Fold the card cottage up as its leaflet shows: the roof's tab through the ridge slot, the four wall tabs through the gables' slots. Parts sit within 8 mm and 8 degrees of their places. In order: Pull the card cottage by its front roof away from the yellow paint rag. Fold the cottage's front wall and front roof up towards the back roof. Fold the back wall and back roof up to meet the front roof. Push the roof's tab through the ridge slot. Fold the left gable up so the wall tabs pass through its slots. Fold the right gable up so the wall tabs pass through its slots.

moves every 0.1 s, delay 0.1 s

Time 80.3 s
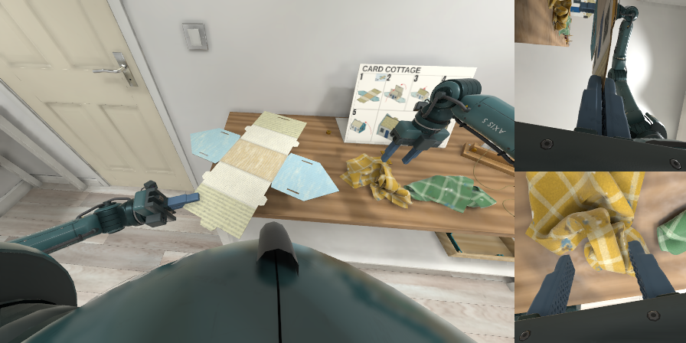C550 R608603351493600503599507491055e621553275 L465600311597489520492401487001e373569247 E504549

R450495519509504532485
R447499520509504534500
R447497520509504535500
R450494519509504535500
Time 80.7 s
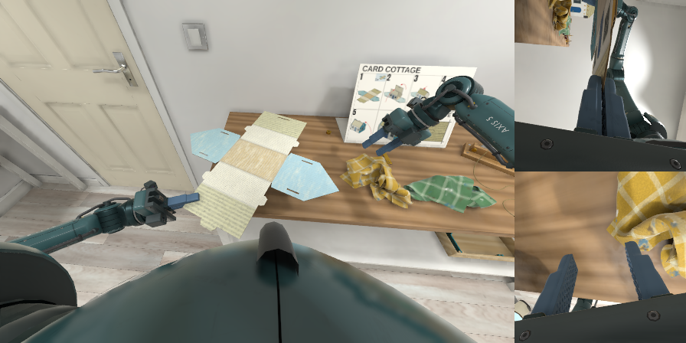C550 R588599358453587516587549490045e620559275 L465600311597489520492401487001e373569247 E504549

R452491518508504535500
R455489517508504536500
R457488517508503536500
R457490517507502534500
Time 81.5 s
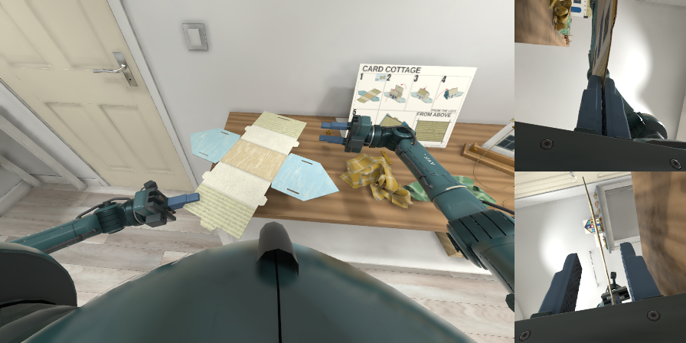C550 R551592372405509532510600502040e601582280 L465600311597489520492401487001e373569246 E504549

R490503503
R497502501
L500500500
hold
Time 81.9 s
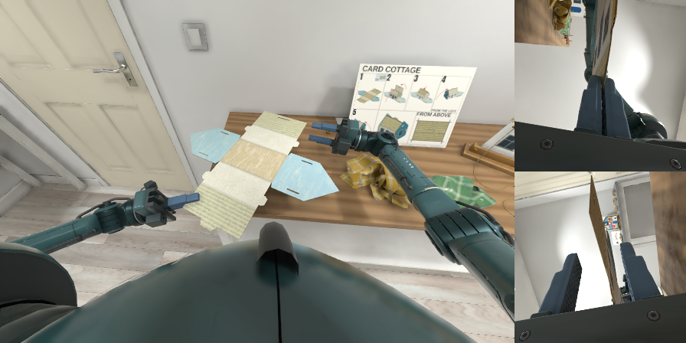C550 R545594374405500532501600504040e595584282 L465600311597489520492401487001e373569247 E504549

hold
R496499501
R492499503500500500478
R483499506
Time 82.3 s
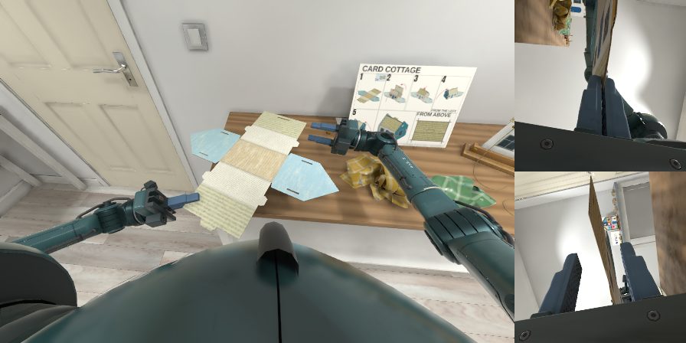C550 R544594375405501532502600504040e595584282 L465600311597489520492401487001e373569247 E504549

R478500508
R477500508
R481500507
R488499504
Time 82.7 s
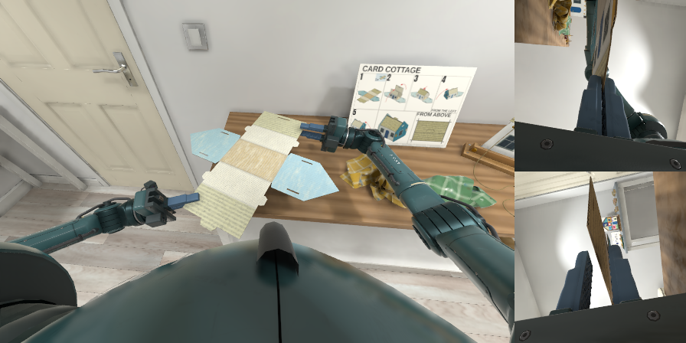C550 R536594377405500531501600503018e591584285 L465600311597489520492401487001e373569247 E504549

R494500502
hold
R500500501500500501500
R500500500500500501482
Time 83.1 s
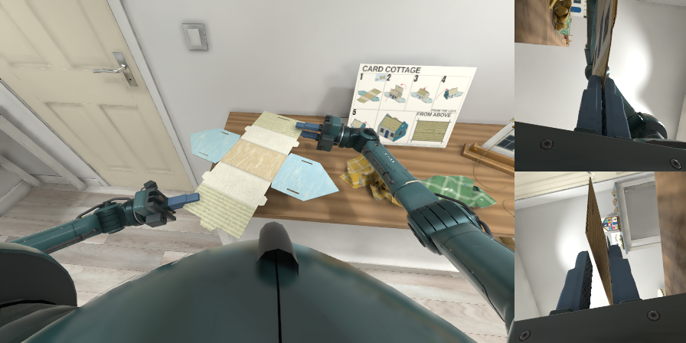C550 R533594378405500532502600503018e589584286 L465600311597489520492401487001e373569247 E504549

R500500500
hold
hold
hold
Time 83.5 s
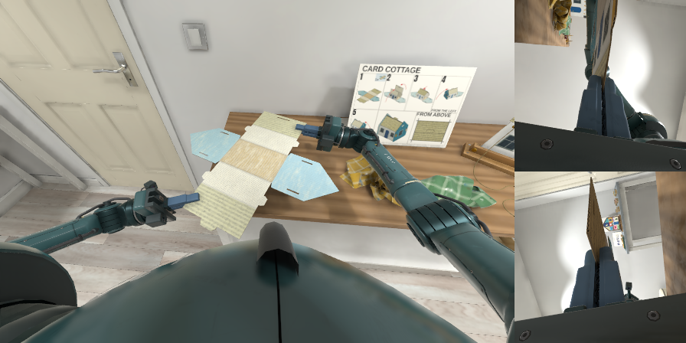C550 R533594378405500532501600503002e588584286 L465600311597489520492401487001e373569247 E504549

hold
R500498500501500499500 L500499500499500500500
R500497500502500498500 L500498499497500501500
R499495500505500497500 L500495499493500504500
R499493500509500496500 L501492499489500506500
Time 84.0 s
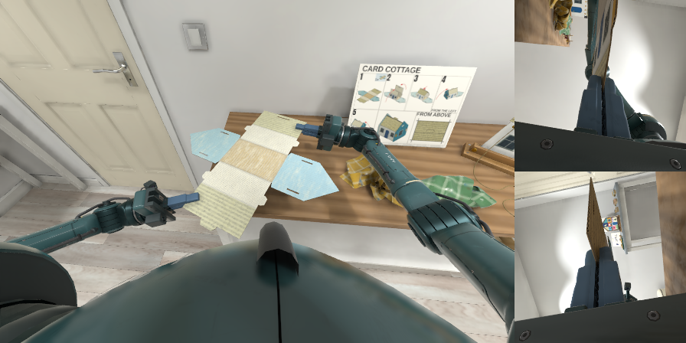C550 R533593378405501532502600505001e589584286 L465599311597490520492401489001e373568247 E504549

R498492501512499494500 L502492499486499508500
R497494501513498493500 L503493499484498508500
R495497501513498493500 L503496500484498508500
R494500501513497494500 L504498500483498508500
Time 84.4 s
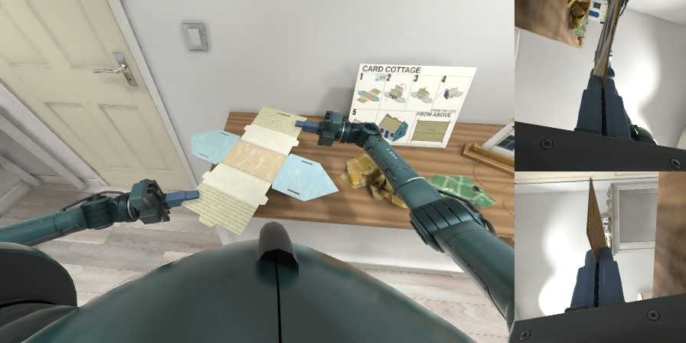C550 R533590379405503530510597520001e589583287 L465597310597504522503400508001e370557248 E504549

R493502501513497494500 L505500501483497509500
R493503501513496494500 L506501501483497508500
R492505501513496494500 L507503502483497508500
R491507501513496494500 L508505502483496508500
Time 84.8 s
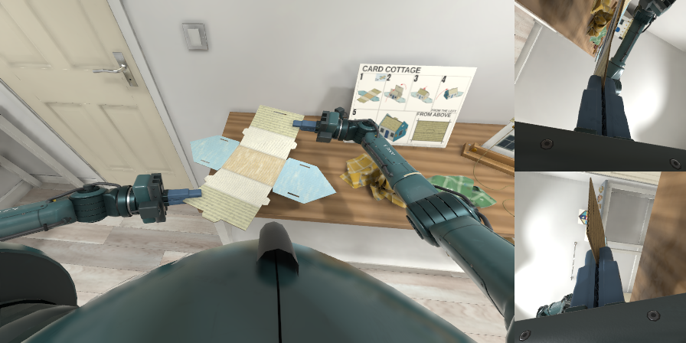C550 R531591379404506527517591538001e587581289 L467596310595522523514406532001e368550250 E504549

R491508500513495494500 L508506503483496507500
R491509499513495495500 L509507504482496507500
R491509499514496495500 L508508505482496507500
R491510498514496495500 L509508505482496506500
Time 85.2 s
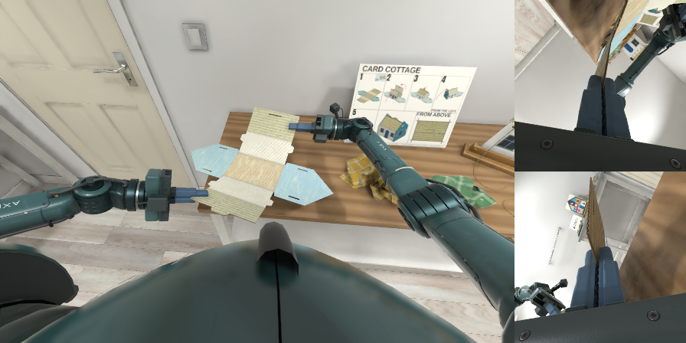C550 R527594380403510522521580556001e583579293 L470599312590538522521419555001e369551253 E504549

R492510498514496496500 L509509505481496506500
R491510497514496496500 L509509506481496506500
R492509497514496496500 L508509508481496506500
R492508496514496496500 L508508509481497505500
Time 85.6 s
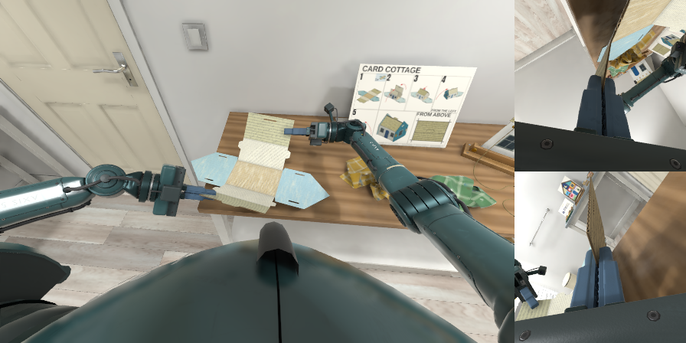C550 R524598378402513518522565572001e580579294 L474602314585551516523438575001e371555259 E504549

R493507495514497497500 L507507509481497505500
R494506493514497497500 L507505509481497505500
R495505492514498497500 L507504510481498504500
R495503491515498497500 L506503511481498504500
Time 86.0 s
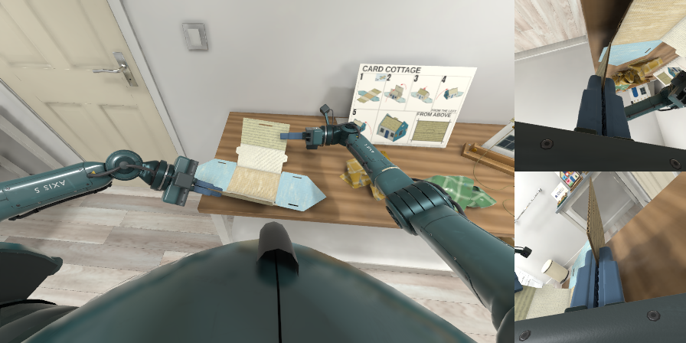C550 R521601376402514515521549585001e579580294 L476605318580560506522462590001e375560268 E504549

R496500490515499497500 L505501511481499504500
R496498489515500497500 L505499511481499503500
R496497488515500498500 L505498512481500504500
R496495487515500498500 L504497513482500504500
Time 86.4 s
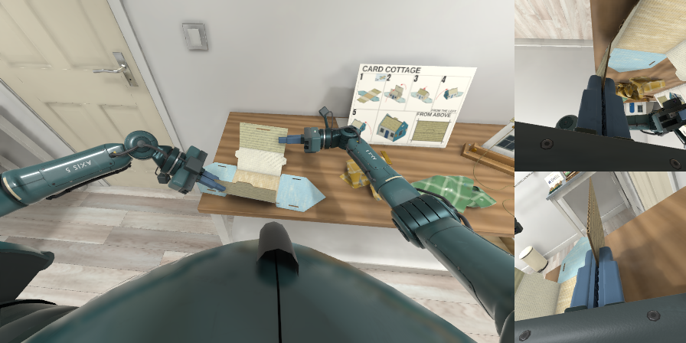C550 R519601372403517517521528594001e583585289 L478606323576564491521489597001e381564277 E504549

R497495487515500498500 L504497513482500503500
R497495486515500498500 L504497513482500503500
R497495487514500498500 L504498514481501504500
R497496486514501498500 L504498514481501504500
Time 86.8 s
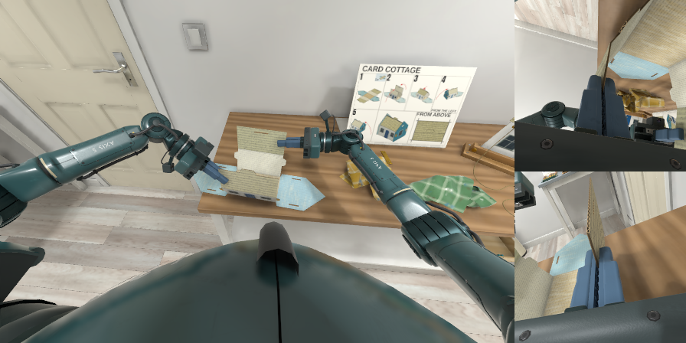C550 R518599366403517520521507597001e588590282 L479604328572564474521515597001e389565287 E504549

R496498486515501498500 L504499513482500504500
R496498486515500497500 L504500512482500504500
R496498486515500497500 L504501513482500503500
R496500486515500497500 L504502513482500504500
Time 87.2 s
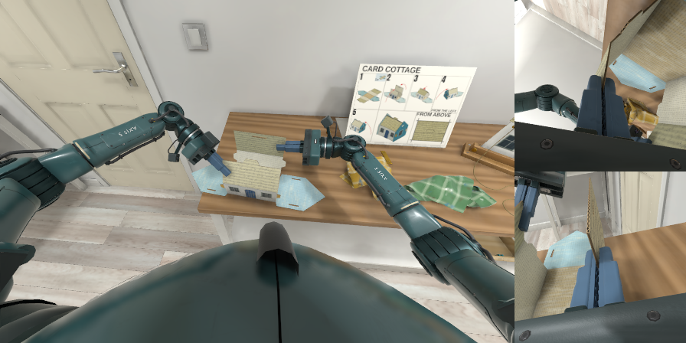C550 R517598360404517524521486597001e591593276 L481604334568559458519542589001e399566297 E504549

R496500487514500498500 L504502512482500504500
R497500488513501498500 L504502511483501503500
R497501490511501498500 L504503509487501502500
R498501492509500498500 L503502506490500502500
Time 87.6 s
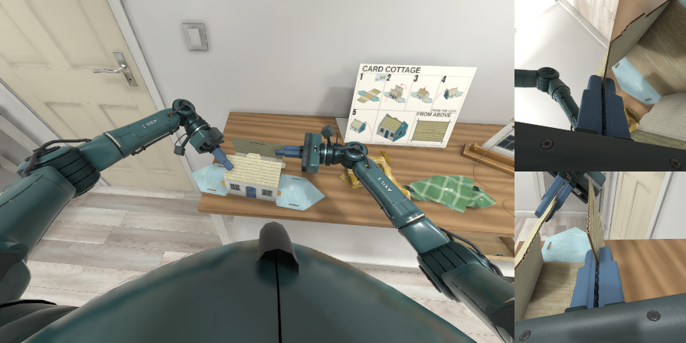C550 R515598355405516527520466592001e594596269 L482604340565550443516564575001e412566305 E504549

R498501496 L502502503494500501500
R498500499502500500500 L501501501497500501500
R498500500
hold
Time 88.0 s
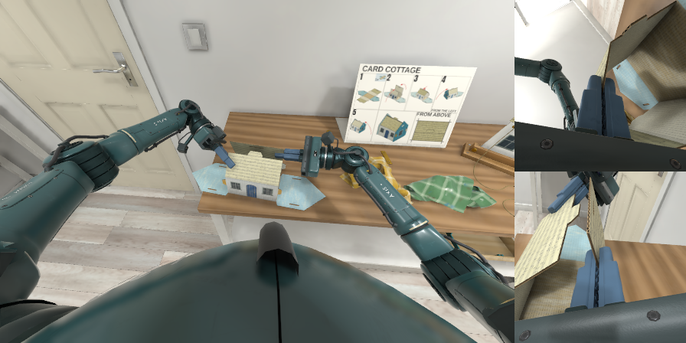C550 R515599352405515528519458589001e594598267 L482605342564546439515571569001e418566307 E504549

hold
L501501500
hold
hold
R499500500501501500500 L501501499
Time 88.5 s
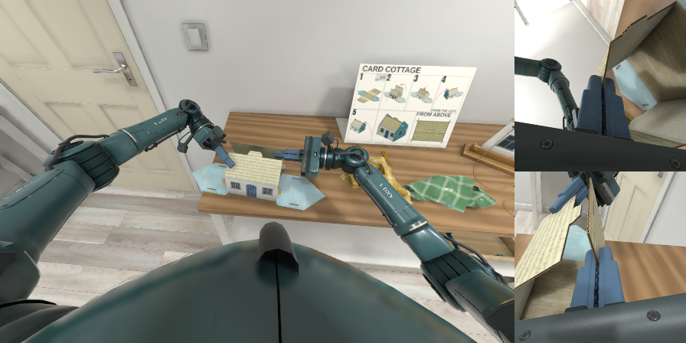C550 R515599352405515528519458589001e594598267 L482605342564546439514571569001e418566307 E504549

R499500500502501500500
R499501500502500500500 L501502498499501499500
R498501500502500500500
R498501500502500500500 L501502499
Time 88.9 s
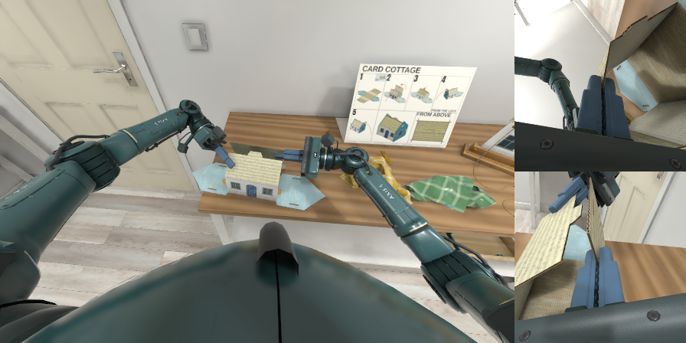C550 R515599352405515529519456588001e594598266 L482605342564546438515572568001e419566307 E504549

R498500500502500500500 L501502499
hold
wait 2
R499500500501500500500
R498501499503500500500
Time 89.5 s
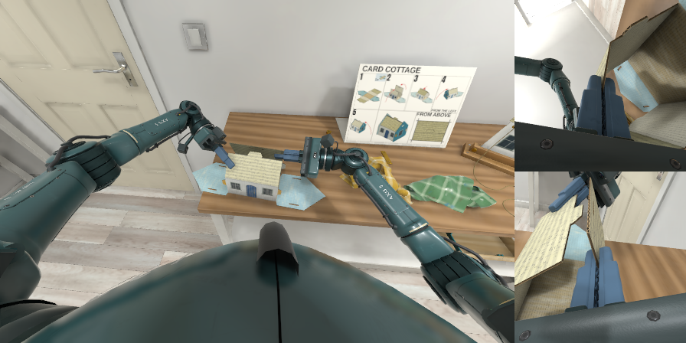C550 R515599352405515529519454587001e594598266 L482605342564545438515572568001e419566307 E504549

R498501499505500500500 L501501500500500500500
R498501499506500499500
R498501499506500499500
R498502498507500499500
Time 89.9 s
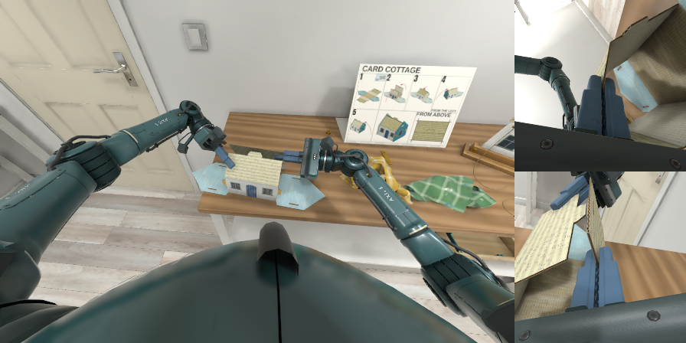C550 R515599351406515530518449584001e594599265 L482605342564545438515572568001e419566308 E504549

R498502498508500499500
R498502498508500499500
R498502498508500499500
R498502498507500499500
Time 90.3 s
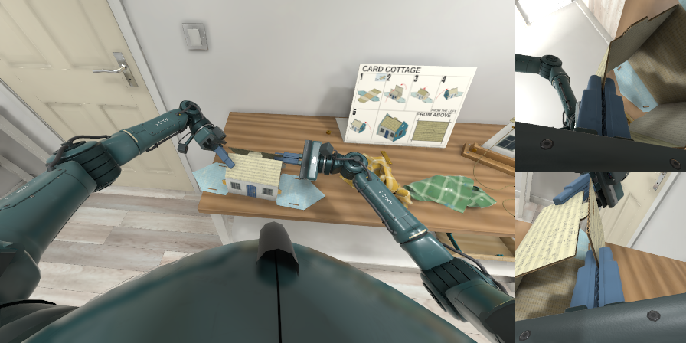C550 R515600350406514531517440578001e594600263 L482605342564545438515572568001e419566308 E504549

R498501499505500500500
R498501500503500500500
hold
R499500500
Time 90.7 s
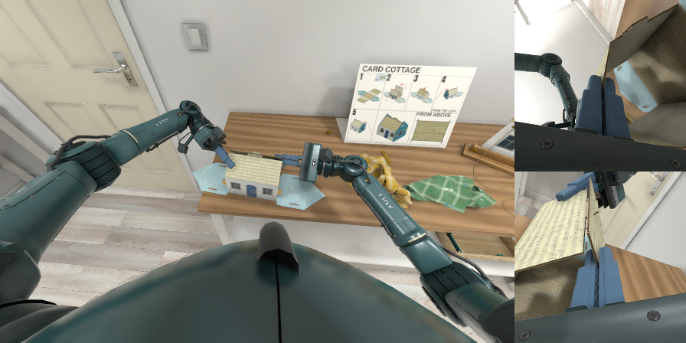C550 R514601350406513532516434574001e593601262 L482605342564545438515572568001e419566308 E504549

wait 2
R499500500501500500500
R498501500502500500500
R498501500504500500500 L501501500
R498501500505500500500
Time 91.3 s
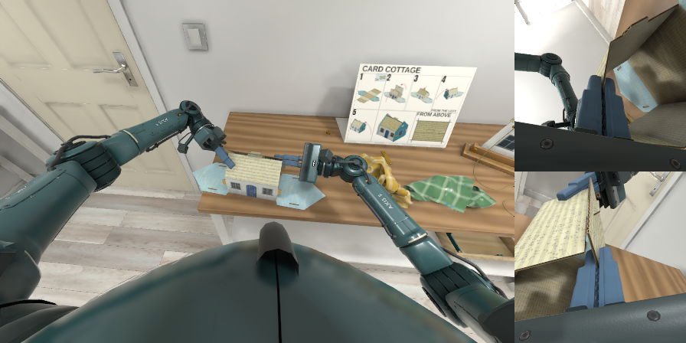C550 R514601349406513532516434573001e593601262 L482605342564545438515572568001e419566308 E504549

R498502499506500499500
R498502499505500499500
R499501500504500500500 L501501500
hold
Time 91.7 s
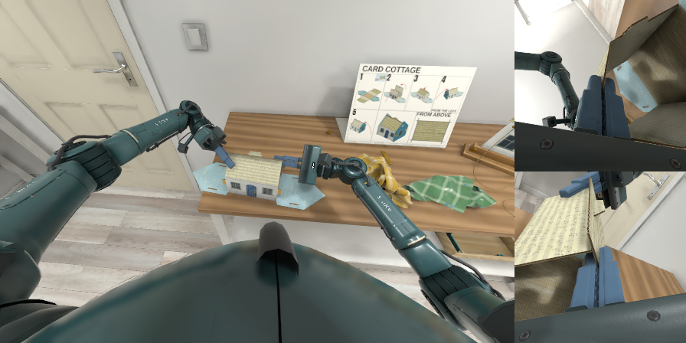C550 R514601349406512533515428568001e593602261 L482605342564545438515572568001e419566308 E504549

R499501500502500500500
hold
hold
R499500501499500501500
R499500502497500501500
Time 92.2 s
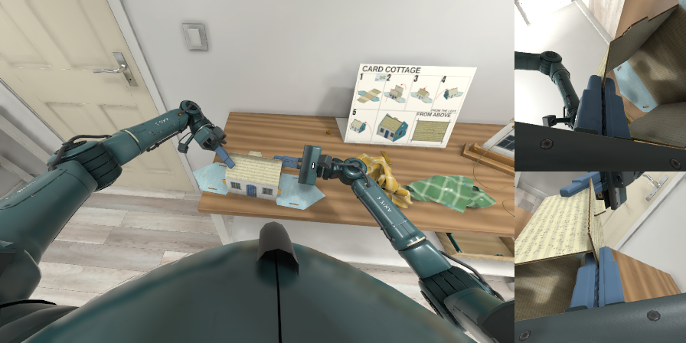C550 R514601349406512533515427567001e592602261 L482605342564545438515572568001e419566308 E504549

R499499504495500502500 L501501501
R499498504494500502500
R499498503495500502500
R499499502497500501500
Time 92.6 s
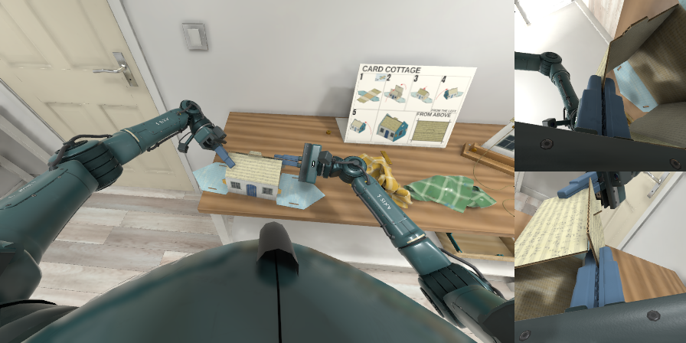C550 R514601350406512533516432571001e593601262 L482605342564545438515572568001e420566308 E504549

hold
R499500501
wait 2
R499500500 L502501500
R499500500502500500500
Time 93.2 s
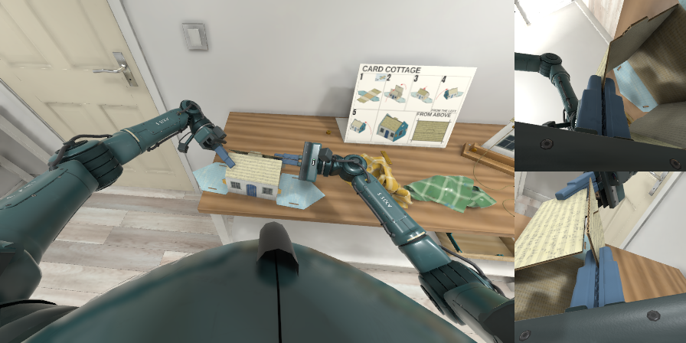C550 R514601350406513532516434573001e593601263 L482605342564545438515572568001e420566308 E504549

R499501499504500500500
R498502499505500499500
R498502499505500499500
R498502499505500499500
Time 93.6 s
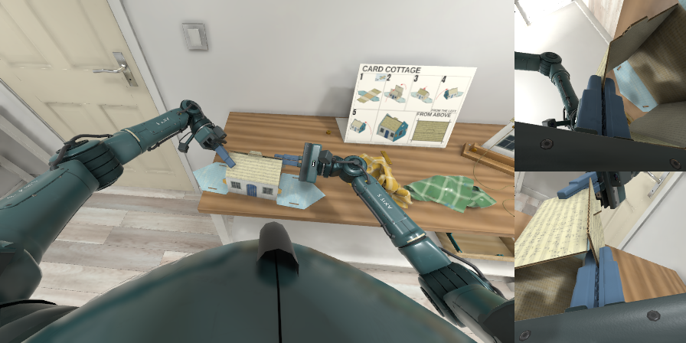C550 R515601350406512533516431570001e593601262 L482605342564545438515572568001e420566308 E504549

R498501499504500500500
hold
hold
R498501500501500500500 L501502500500500500517
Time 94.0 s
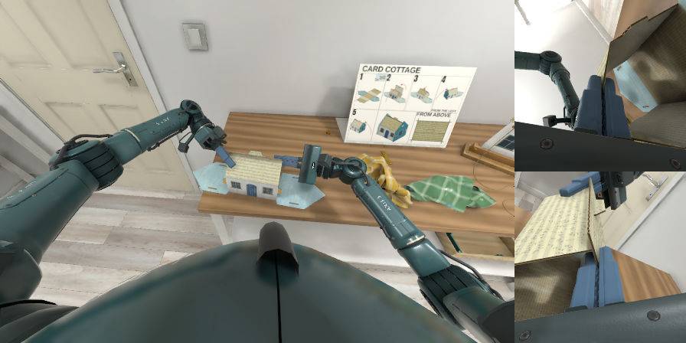C550 R514601350406511533515427567001e592602261 L482605342564545438515572568001e420566308 E504549

hold
hold
hold
L499500501
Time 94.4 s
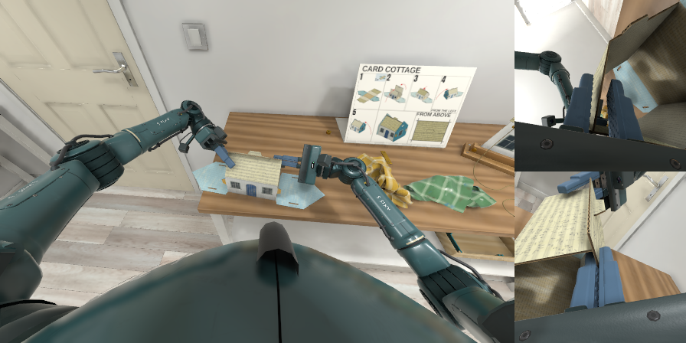C550 R514601350406511533515427566001e592602261 L483606342564545438514572568018e420566308 E504549

L496497504
L491493508
L485489514
L480487519501500499540
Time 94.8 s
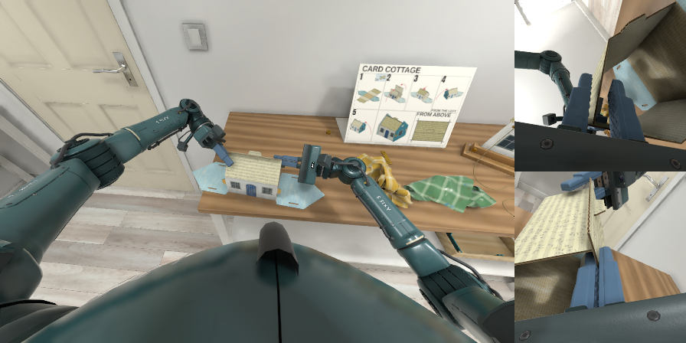C550 R514601350406511533515427567001e592602261 L481604344564545438515572568018e421565309 E504549

L479490518506502496540
L481496513512505492540
L482502508520508488538
L482505506526510485500
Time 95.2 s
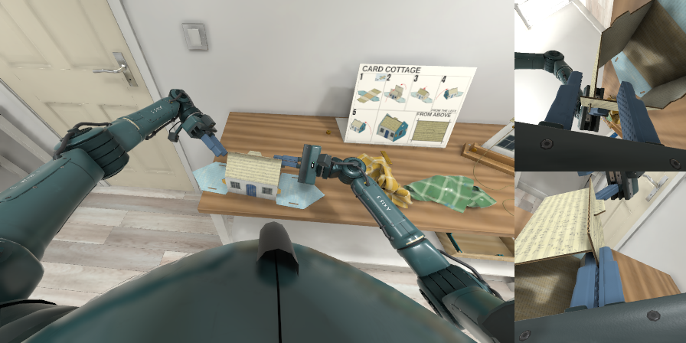C550 R514601350406511533515427567001e592602261 L473601351565547440521565573041e424561311 E504549

L481508505529512483500
L482508505530513483500
L482508505531514485500
L481507505531514486500
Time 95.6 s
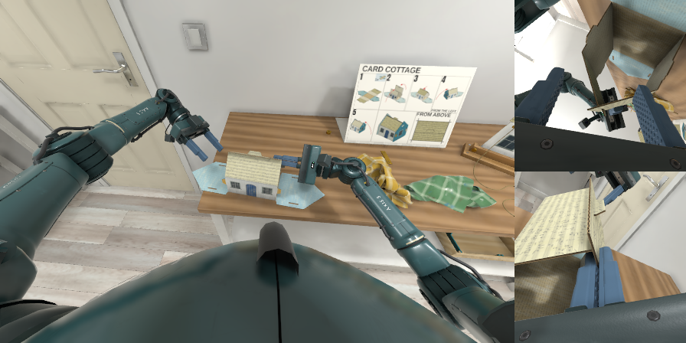C550 R514601350406511533515427567001e592602261 L465603353567553449545525586070e416562308 E504549

L481508505531515486500
R500500500 L481508505531515487500
R500496500 L481508505531516488500
R500490500 L480507505531516490500
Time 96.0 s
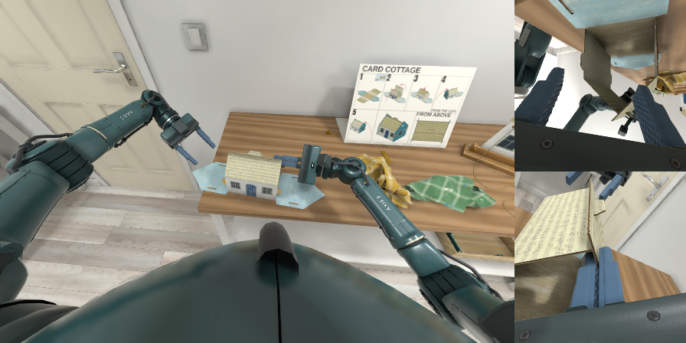C550 R514601349406511533515427567001e592602261 L458606355569560460563477574070e408563303 E504549

R500483500 L481506505531517491500
R500479500 L481506505532518491500
R500479500 L481507506532518492500
R500481500 L480507506531518494500
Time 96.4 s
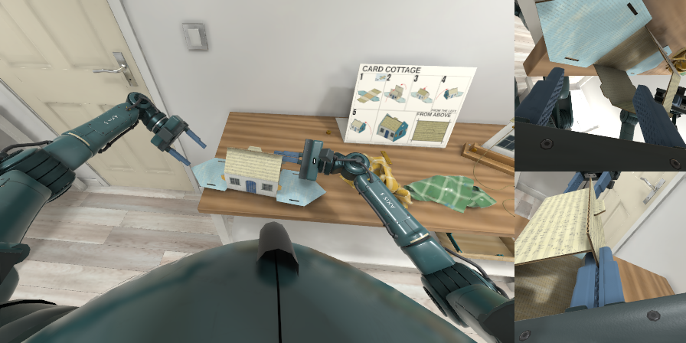C550 R514595349406511534515427566001e594600262 L450609357570566472571441539070e401564299 E504549

R500488500 L482506505528517496500
R501493501 L484505504524515497500
L490503503516510498500
R500499500 L495501502509505498500
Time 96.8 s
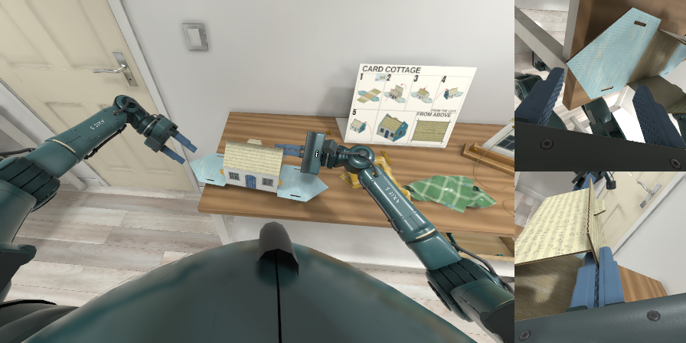C550 R514590350406511533515427566001e596599264 L442612359569570482571429494070e396565295 E504549

L498501500
hold
L500500500
hold
